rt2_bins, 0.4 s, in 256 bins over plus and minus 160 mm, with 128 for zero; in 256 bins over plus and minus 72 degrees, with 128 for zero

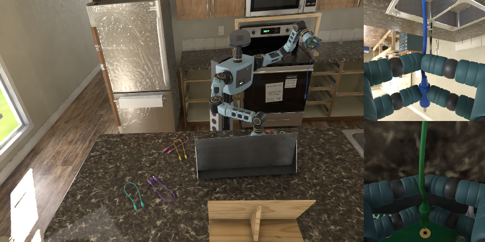R 540 -423 68, 2 -1 -100, 66 75 0, 0, tips 19 -4 107, 19 5 108, -19 11 108, -19 -10 108. L 476 362 486, 79 -20 -58, 25 97 0, 0, tips 19 4 107, 19 -7 110, -19 -10 107, -19 10 107. Base. Camera 1238 -1581 1146, -65 53 -54, 67 74 -8

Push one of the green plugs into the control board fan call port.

0 135 122 123 128 128 128 255 128 128 128 128 128 128 128 128 128 128 128 128 128 128 128 128 128 128 255 128 128 128 128 128 128 128 128 128 128 128 128 128 128 128
